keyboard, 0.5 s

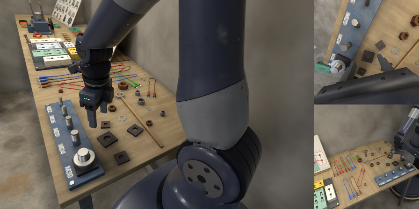R -133 381 415, -1 100 0, 18 0 98, 65. Base. Camera 483, 9 59 80, 99 -15 0

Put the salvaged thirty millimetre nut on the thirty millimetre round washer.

> d9 f9 w121 q15 l1
